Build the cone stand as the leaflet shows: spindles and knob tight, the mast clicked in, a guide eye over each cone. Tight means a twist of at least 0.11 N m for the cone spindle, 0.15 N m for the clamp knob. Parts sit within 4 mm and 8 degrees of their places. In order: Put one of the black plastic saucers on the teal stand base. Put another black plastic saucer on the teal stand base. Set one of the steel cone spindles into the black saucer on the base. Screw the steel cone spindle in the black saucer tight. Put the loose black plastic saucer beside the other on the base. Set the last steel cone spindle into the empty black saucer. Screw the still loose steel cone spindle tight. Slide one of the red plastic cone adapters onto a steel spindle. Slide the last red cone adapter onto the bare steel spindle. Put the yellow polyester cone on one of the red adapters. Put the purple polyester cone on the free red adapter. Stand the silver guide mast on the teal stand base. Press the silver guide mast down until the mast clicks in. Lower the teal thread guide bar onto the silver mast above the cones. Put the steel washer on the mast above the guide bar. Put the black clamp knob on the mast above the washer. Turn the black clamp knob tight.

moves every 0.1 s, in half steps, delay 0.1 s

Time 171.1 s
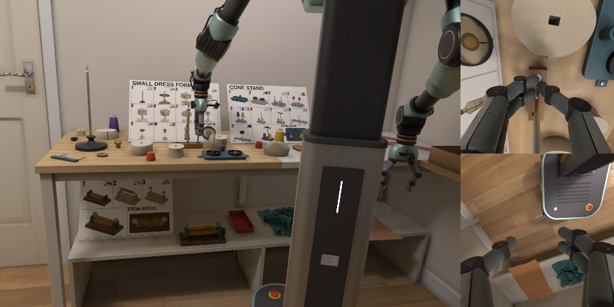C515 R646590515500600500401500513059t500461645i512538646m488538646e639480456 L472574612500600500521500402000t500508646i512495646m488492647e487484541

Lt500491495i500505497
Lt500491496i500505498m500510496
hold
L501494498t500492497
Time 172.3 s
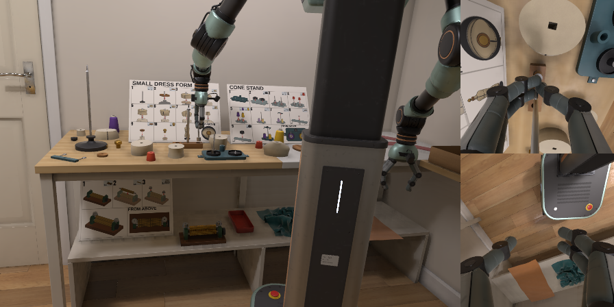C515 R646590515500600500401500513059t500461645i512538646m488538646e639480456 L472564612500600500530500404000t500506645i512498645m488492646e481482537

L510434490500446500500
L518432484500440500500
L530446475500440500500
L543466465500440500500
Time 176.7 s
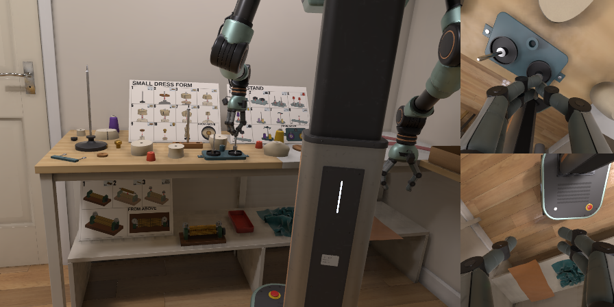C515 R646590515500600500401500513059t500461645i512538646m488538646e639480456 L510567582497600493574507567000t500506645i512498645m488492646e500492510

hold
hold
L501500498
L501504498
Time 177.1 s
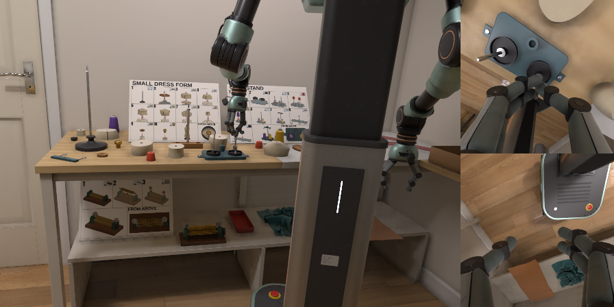C515 R646590515500600500401500513059t500461645i512538646m488538646e639480456 L510567582497600493574507567000t500506645i512498645m488492646e500492510

L502504497
L501504498
L501504498
L502504501
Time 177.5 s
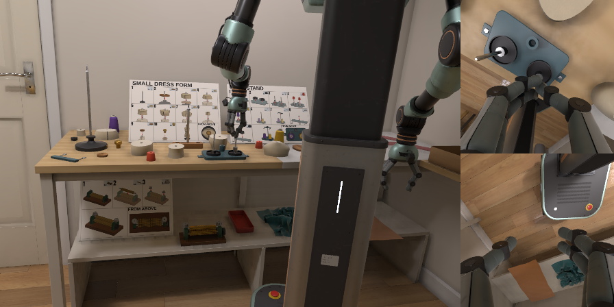C515 R646590515500600500401500513059t500461645i512538646m488538646e639480456 L510568582497600493574507567000t500506645i512498645m488492646e500492509

L502504501
L500504500
L501506498
L501504498
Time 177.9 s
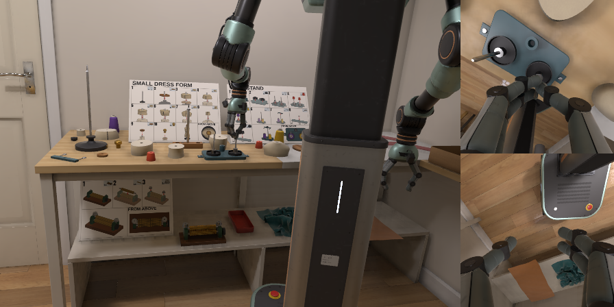C515 R646590515500600500401500513059t500461645i512538646m488538646e639480456 L510569582497600493574507567000t500506645i512498645m488492646e501492510

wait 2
Lt500496498i500502499m500506497
L500500500t500499500i500501500m500501500
Lt500502500i500498500m500498500
Lt500503500i500497500m500497500
Lt500504500i500496500m500496500
Lt500509500i500490501m500492500
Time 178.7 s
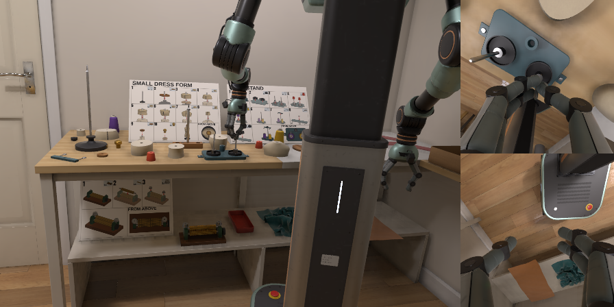C515 R646590515500600500401500513059t500461645i512538646m488538646e639480456 L510570582497600493574507567000t500509645i512496645m488490647e501492510

Lt500509500i500489501
Li500490501m500495500
Li500494501
hold
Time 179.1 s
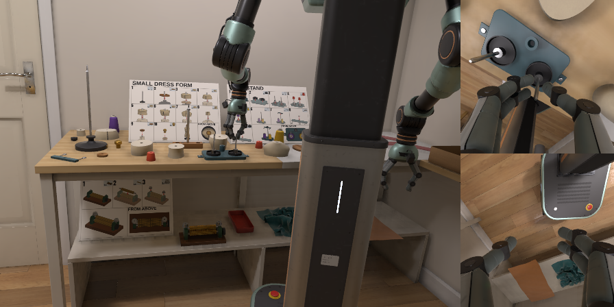C515 R646590515500600500401500513059t500461645i512538646m488538646e639480456 L510570582497600493574507567017t500517645i512485646m488483647e501492510

L502502497503494500500
L504506495507486498500i500499500
L505514494510480497500
L504524495510478497500
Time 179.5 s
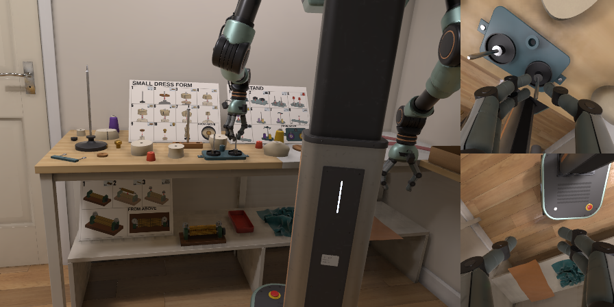C515 R646590515500600500401500513059t500461645i512538646m488538646e639480456 L511571581498600496569504572018t500518645i512483646m488483647e501492507

L504532495507478498500t500499500i500501500m500502500
L504534498504478498500t500496499i500504499m500504499
L502532501500478500500t500499500i500501500m500502500
L499532502500478500500t500495499i500504499m500504499
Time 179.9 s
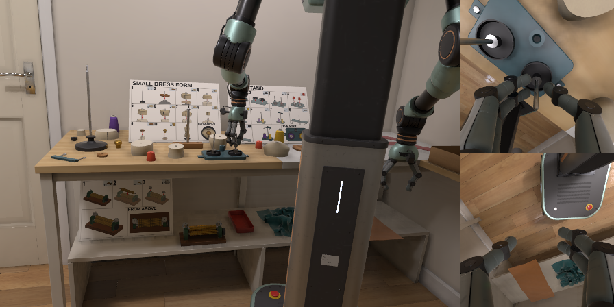C515 R646590515500600500401500513059t500461645i512538646m488538646e639480456 L511578581500600500556500583015t500516645i512485646m488485646e503492507

L500526500500478500500t500501501i500499501m500499501
L500514500500480500500
L500504500500484500500i500503501m500499500
L500500500i500505500
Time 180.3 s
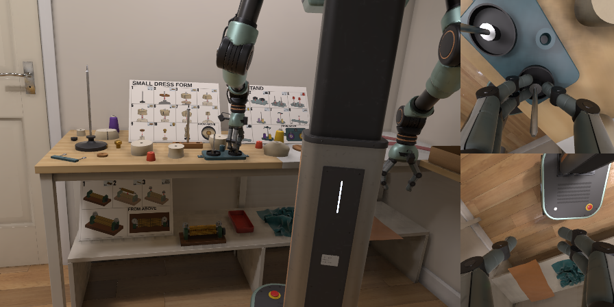C515 R646590515500600500401500513059t500461645i512538646m488538646e639480456 L511583581500600499542500591015t500516645i512485647m488485647e504493509

hold
Li500506500
Lt500496499i500503499m500503500
Lt500492497i500505497m500506498
Lt500488496i500508496m500509497
Lt500493498i500505498m500506498
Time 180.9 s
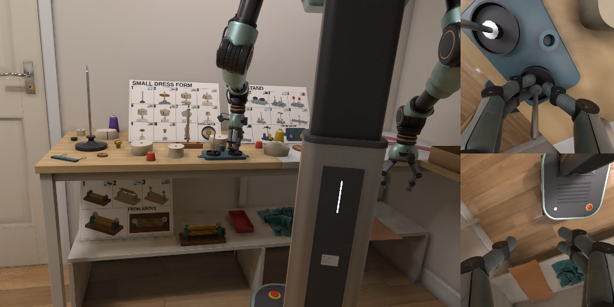C515 R646590515500600500401500513059t500461645i512538646m488538646e639480456 L511583581500600500540500591008t500514645i512491646m488486646e504493509

L501498498500524500500
L502498497502568501500t500495498
L502498497502600501500
L502498497500612500500t500494497
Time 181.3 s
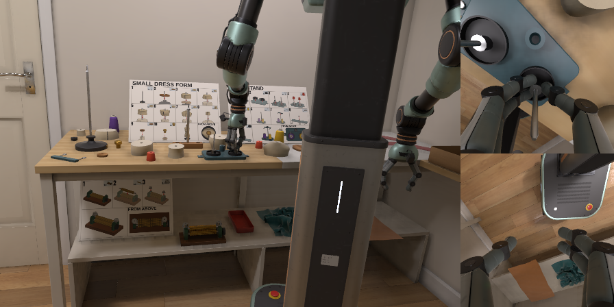C515 R646590515500600500401500513059t500461645i512538646m488538646e639480456 L511583581500600500576500565008t500514645i512491646m488487646e504493508

L502498497500612500500t500492497i500505498m500507498
L502498497500612500500t500491496i500506497
L501498496500614500500m500507497
L499498494500612500500t500491496m500508497
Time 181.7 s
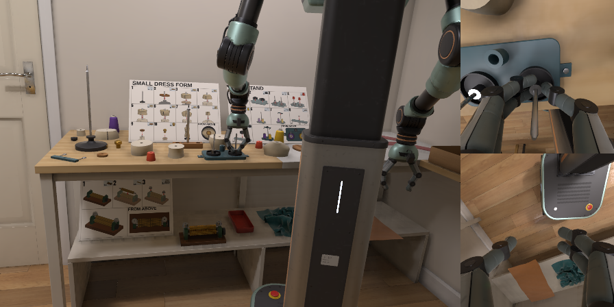C515 R646590515500600500401500513059t500461645i512538646m488538646e639480456 L512583581500600500599500487007t500513645i512491646m488487646e504493508

L498498496500614500500i500506498
L498498496500614500500
L497498498500612500500
L497498498500612500500
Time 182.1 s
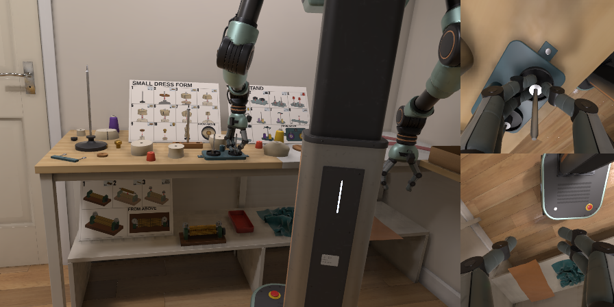C515 R646590515500600500401500513059t500461645i512538646m488538646e639480456 L512583580501600500556500417007t500513645i512491646m488487646e504493508

L497498498502612501500
L496498499502610501500
L496498499500612500500
L494498501500612500500
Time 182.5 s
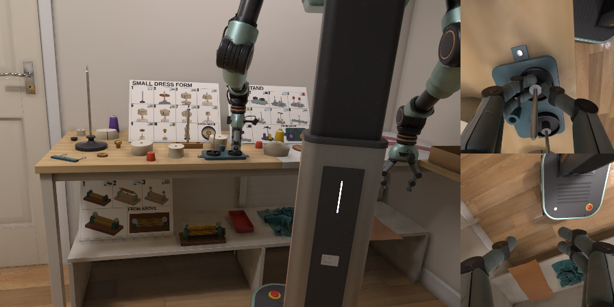C515 R646590515500600500401500513059t500461645i512538646m488538646e639480456 L511583580500600500476500403007t500513645i512491646m488487646e504493507

L496498502500614500500
L496498502500614500500
L496498502500612500500
L498498503502612501500
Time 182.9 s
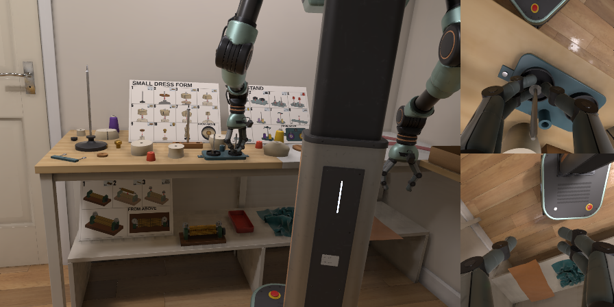C515 R646590515500600500401500513059t500461645i512538646m488538646e639480456 L511583580501600500411501454007t500513645i512491646m488487646e503493508

L499498504502612501500
L499498504500614500500
L499498504500610500500
L500498503500612500500
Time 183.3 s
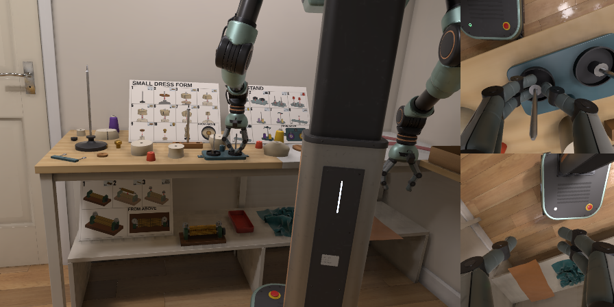C515 R646590515500600500401500513059t500461645i512538646m488538646e639480456 L510583580500600500407500536007t500513644i512491646m488487646e503493508

L502498504500610500500
L502498504500612500500
L503498502500614500500
L503498502500598500500
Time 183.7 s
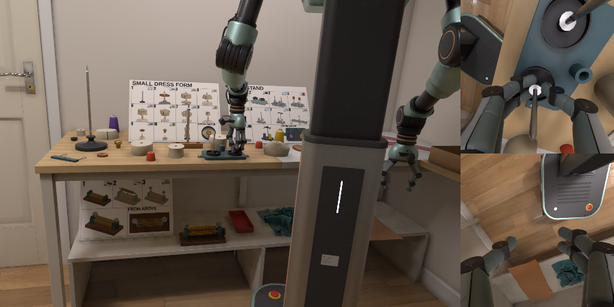C515 R646590515500600500401500513059t500461645i512538646m488538646e639480456 L510583581500600499464501593007t500513644i512491646m488487646e504493509

L502498501500558500500
Lt500492497i500505498
Lt500495498i500503499m500507498
hold
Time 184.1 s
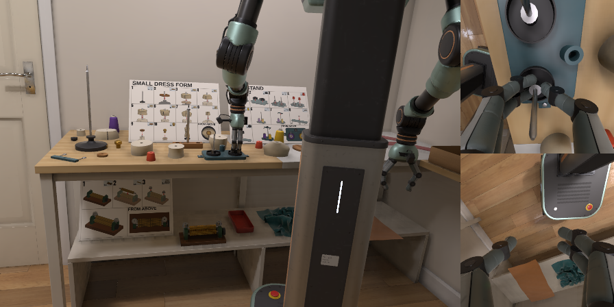C515 R646590515500600500401500513059t500461645i512538646m488538646e639480456 L511583581500600499489501599009t500514645i512490647m488485647e504493509

Lt500496499i500502499m500504498
Lt500499500i500501500m500501500
Lt500501500i500499500m500499500
Lt500502500i500498500m500498500
Lt500504499i500497499m500497499
hold
Lt500501500
Li500498500
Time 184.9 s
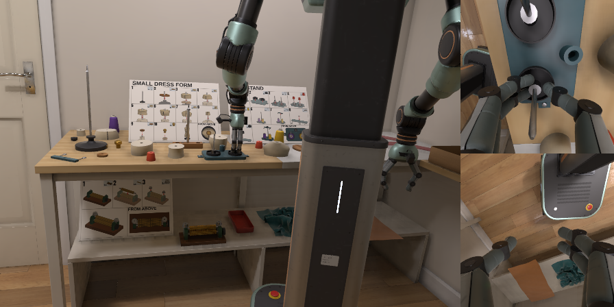C515 R646590515500600500401500513059t500461645i512538646m488538646e639480456 L511583581500600499489501599015t500517644i512487646m488483646e504493509

L501498498500486500500m500501500
L501496498500446500500
L500494497500408500500i500501500
L498496499500392500500i500501500
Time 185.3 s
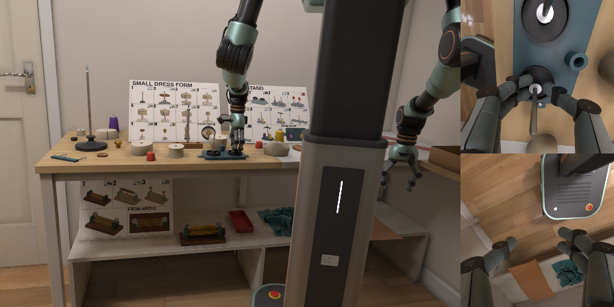C515 R646590515500600500401500513059t500461645i512538646m488538646e639480456 L511582581500600499453501588015t500516645i512486646m488483646e503493509

L498498499500390500500i500498500
L500498497500390500500t500501500i500497500m500499500
L500498497500392500500i500496500
L500500497500388500500i500498500
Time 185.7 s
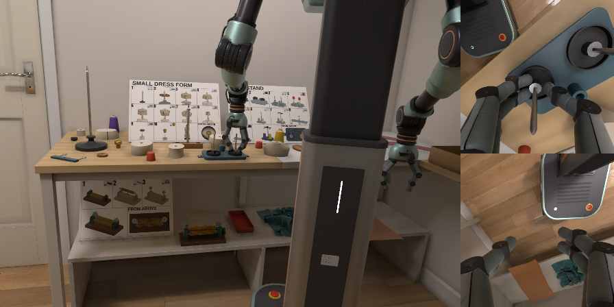C515 R646590515500600500401500513059t500461645i512538646m488538646e639480456 L510582580500600500403501525017t500517645i512484646m488483646e503493508

L501500498500388500500m500500501
L501498498500390500500t500501501m500500501
L501498498500388500500
L501500498500390500500
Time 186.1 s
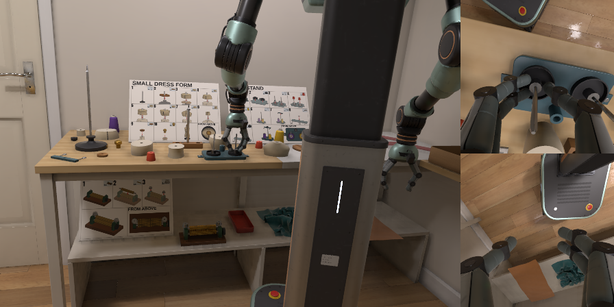C515 R646590515500600500401500513059t500461645i512538646m488538646e639480456 L510582580501600500417501445018t500518645i512483646m488483647e503492508

L502500497500390500500
L502498497500388500500
L503498500500388500500
L503500500500388500500
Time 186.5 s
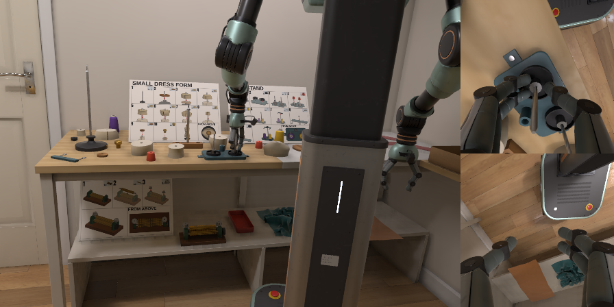C515 R646590515500600500401500513059t500461645i512538646m488538646e639480456 L511582580500600501485501401019t500518646i512483646m488483647e503492507

L503500500500390500500
L503498500500390500500
L502498501500392500500
L502498501500392500500
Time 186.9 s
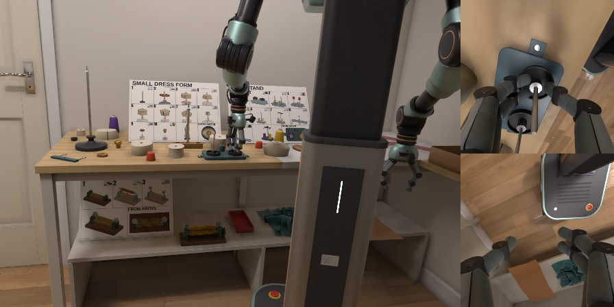C515 R646590515500600500401500513059t500461645i512538646m488538646e639480456 L511582580500600500563500422019t500518646i512483646m488483647e504493507

L502500501500388500500
L500500503500388500500
L500498503500390500500t500499500i500501501m500501500
L500498503500388500500
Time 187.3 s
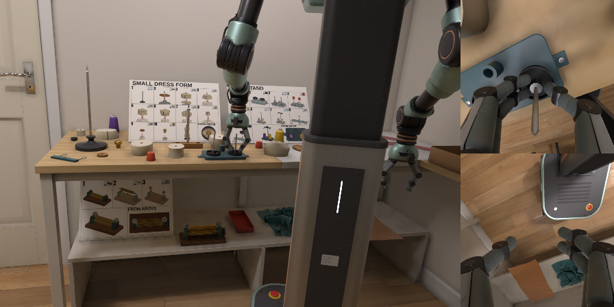C515 R646590515500600500401500513059t500461645i512538646m488538646e639480456 L511582580500600500600500495018t500518646i512483646m488483647e504493508

L500500503500390500500i500501500
L499502502500388500500
L499502502500390500500
L499502502500390500500
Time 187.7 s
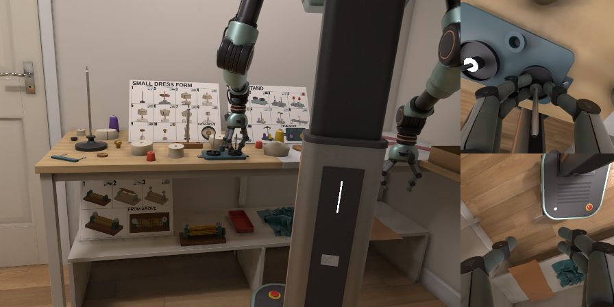C515 R646590515500600500401500513059t500461645i512538646m488538646e639480456 L511583581500600500571500570017t500517646i512484646m488484647e504493509

L499500502500404500500t500494500i500505500m500505500
L500498500500446500500
L501498498500482500500t500494500m500506500
Lt500499499i500505500m500501499
